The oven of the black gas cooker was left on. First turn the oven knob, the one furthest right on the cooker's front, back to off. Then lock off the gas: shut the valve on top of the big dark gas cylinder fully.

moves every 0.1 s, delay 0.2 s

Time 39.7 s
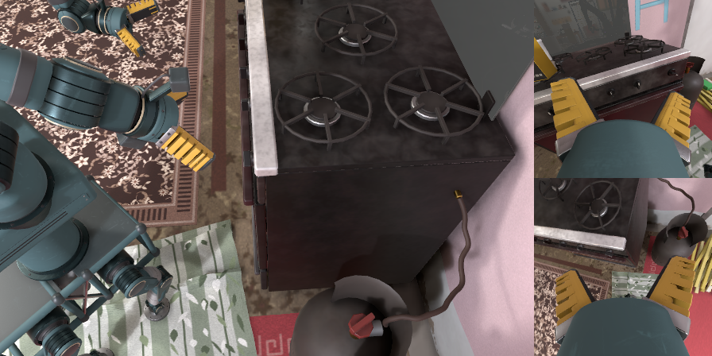C556 R474615355558573536540512409087e378531322 L430649466598507480478533408087e354566471

hold
R504506497 L502503496503500499500
R510515492501502499500 L504507490507499498500
R514521489501503499500 L506509485509499498500
R513520489501502499500 L506509484509499498500
R511517489500502498500 L506509486509499498500
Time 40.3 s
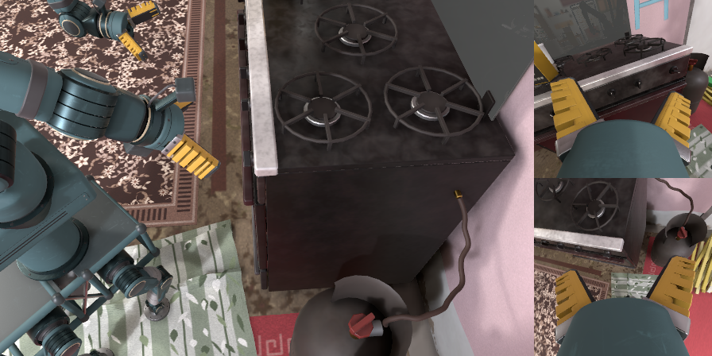C556 R478620352559572535538513409087e385533316 L432651463598507481480541411087e358568471

R510518489500502498500 L506509486509499498500
R511520489500502499500 L506509484509499499500
R512521488500502499500 L507510483509499498500
R513521487500503499500e522518473 L507512482509499498500
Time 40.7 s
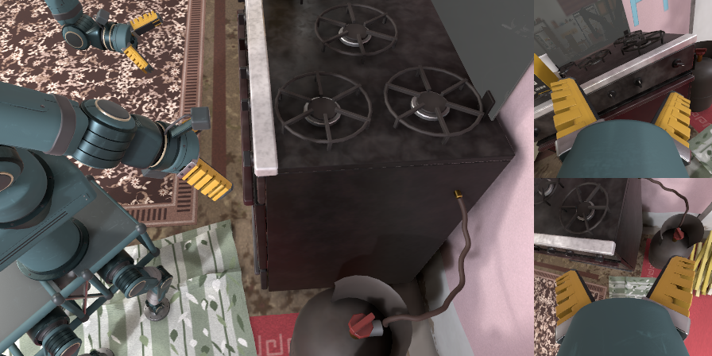C556 R481627348562571534537513408087e391537307 L434654458598506483482551416087e362570470

R513522487501503499500e522518477 L508513481510499498500
R515525484501503499500e524521476 L509514477512499498500
R518530480501503498500e526529470 L512518471515499497497
R520535477501504498500 L514520467516498497500
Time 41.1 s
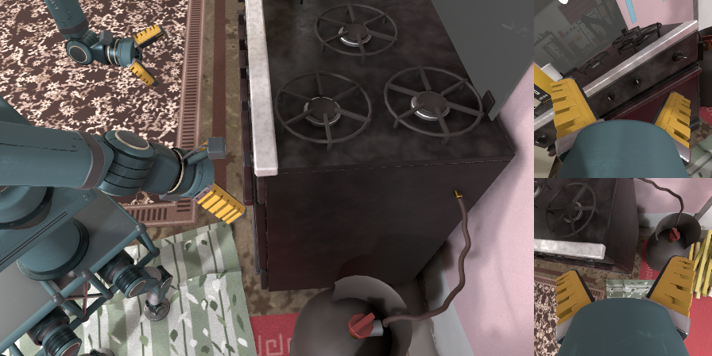C556 R487636343564570533534513407087e401544295 L437659450599506485485563424087e369574468

R521538477501504498491 L516523464517498497488
R521538476500504498500 L516522464518498498500
R521537476500504498485 L517522465518497498489
R521538476501504498500 L517522464518497498500
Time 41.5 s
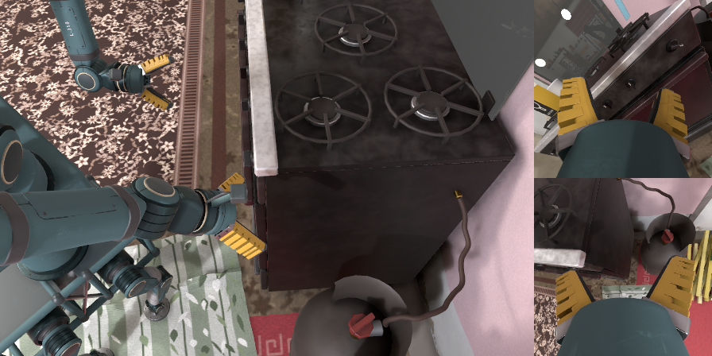C556 R497652332568567530529513405087e414564278 L444669434599505489490582444076e386586459

R522539476501504498490 L518523464518498498490
R522538476501504498500 L518522466518498498500
R522537477500504498493 L519520468518498498489e521525474
R523538477500504498500 L519520469518497498500e515528484
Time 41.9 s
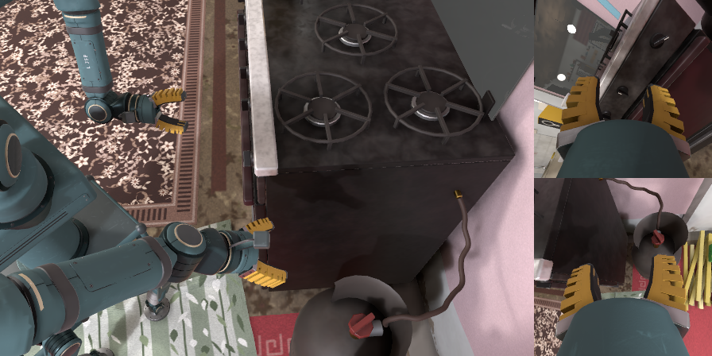C556 R506668322572564527524514404066e420584268 L451678419600503494495594467057e398596446

R524538479501505498492 L520518472518497499489e510530491
R524538480501505497500 L521517474518497499500e507529495
R525538481500505497500 L521515476518498499500e505529497
R527538482500505497500 L521514479518498500500e506525491
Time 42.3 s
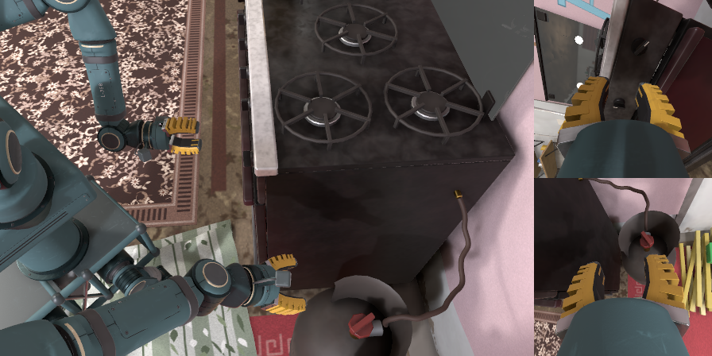C556 R516684313575562523518514403054e424604263 L460686407600502499498600493039e403608441

R528537485501505497500 L522511483518498500500e505519491
R529539488501505497500 L523509486519497500500e503521495
R530538491500505497500e508528506 L523507491519497500500e500521500
R527531496500505497500e514539513 L519505495515498500500e500516502
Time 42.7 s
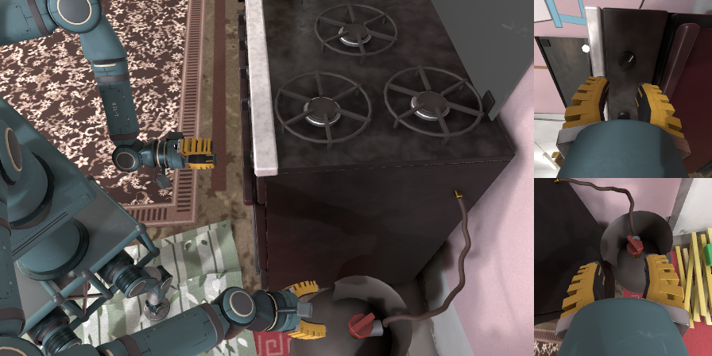C556 R528701306579558518512514402054e428624264 L469691399600501503498598519038e405618438

R523523499500505497500 L515502497512499500500e499511501
R514515500 L509500499508499500500e499507502
Le500502500
R501501500
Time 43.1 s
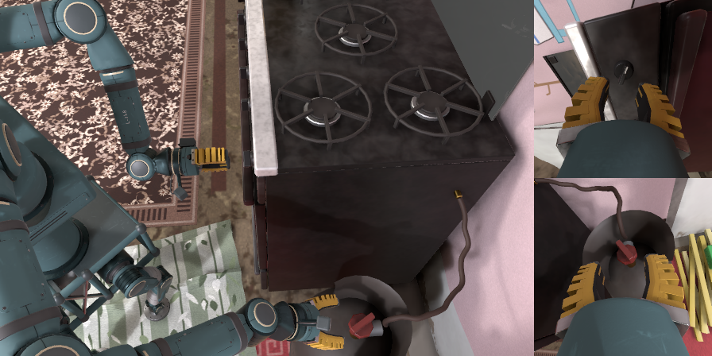C556 R537712306582556514507514401054e433637269 L476692397600500506498593537038e405624438

L500498500
hold
L508501500503500500500e500501499
L520502500509500501500e501507497
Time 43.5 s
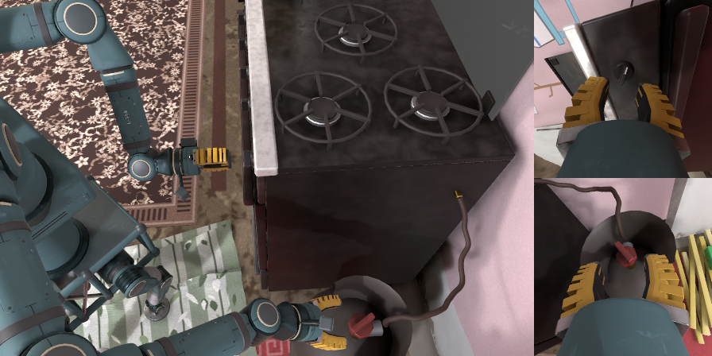C556 R537712306582555514507514401054e434638269 L476693398600500506498593537038e405623438

L525502501511500501500e502507494
L521502501510500501461e502505494
L514498501507500500500e501503497
L508501501
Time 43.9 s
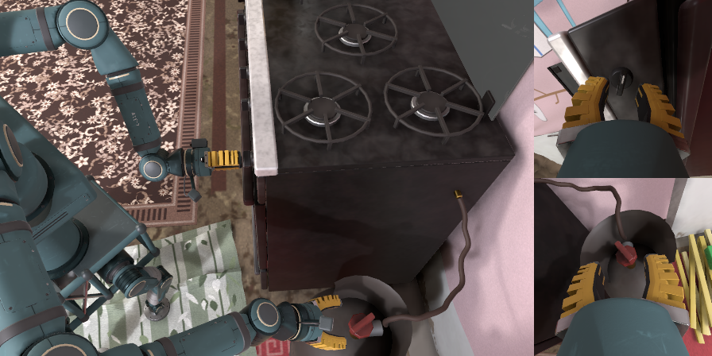C556 R537712306582555514507514401054e433638269 L485693398600500506497587549038e406626436

hold
L502500500
L500500499492500500500
L501501500479500499500
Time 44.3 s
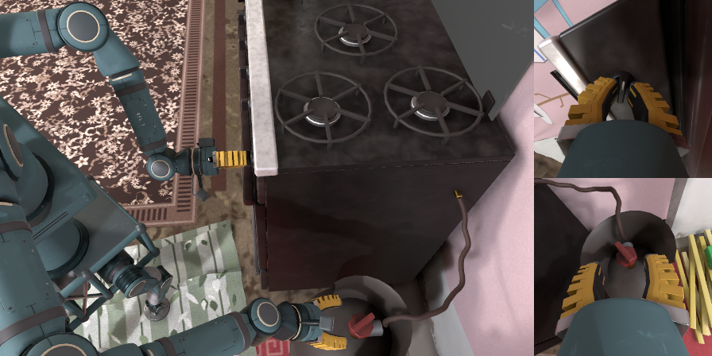C556 R537712306582555514507514401054e434638269 L487693398600500506497586552009e406627436

L501501500465500498500
L501501500457500498500
L501501500453500497500
L501501500451500497500
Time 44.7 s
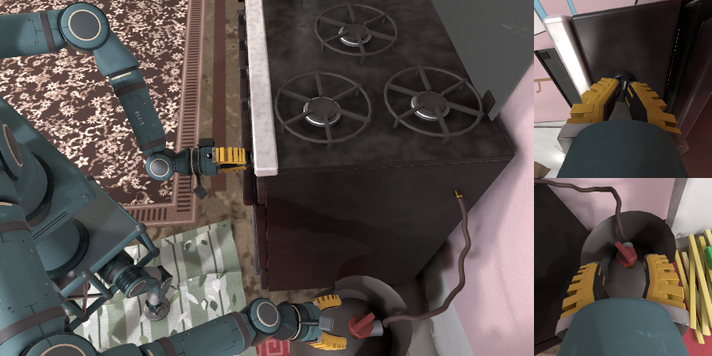C556 R537712306582555514507514401054e433638269 L487693398600500506499599511008e402632442

L501501500450500497500
L501501500450500497500
L501501500451500497500
L501501500450500497500
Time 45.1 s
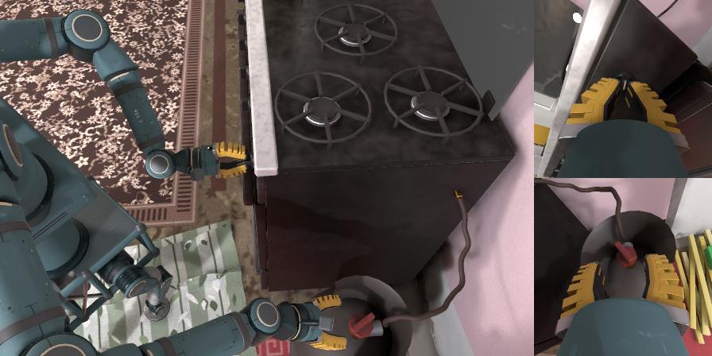C556 R537712306582555514507514401054e434638269 L487693398600500506503584446007e396644450

L501501500450500497500
L501501500450500497500e488521503
L501501500455500497500e496506500
L502501500463500497531e502497498
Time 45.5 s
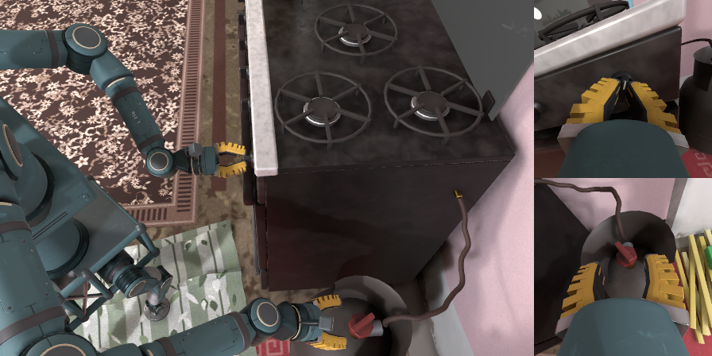C556 R537712306582555514507514401054e434638269 L486693398600500506505529405007e389655453

L502501500475500498500e503496498
L501501500488500499500
hold
hold
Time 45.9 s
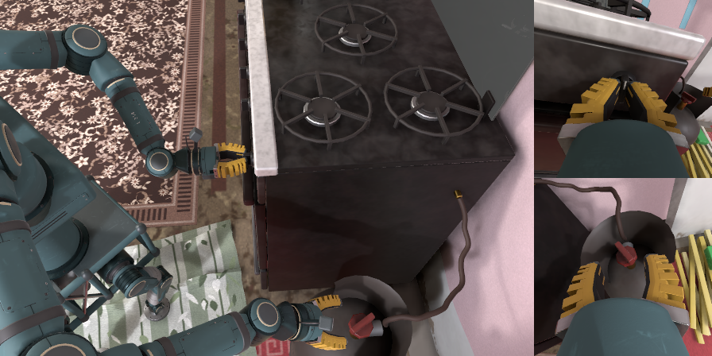C556 R537712306582555514507514401054e433638269 L486693398600500506506494400011e390654453

hold
L500500500
hold
hold
R502501500500500500478 L498500500
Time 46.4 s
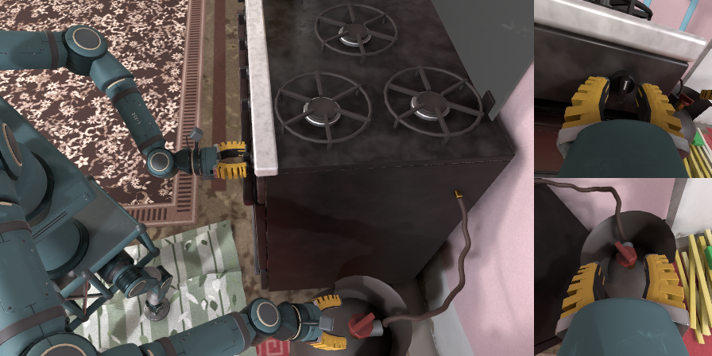C556 R537712306582555514507514401054e433638269 L487693398600500506506493400038e390654453

R514510500 L490500499
R526520501 L480500499
R529524503501500500500e524522523 L470499498
R524522504e525513523 L463497498500500500540
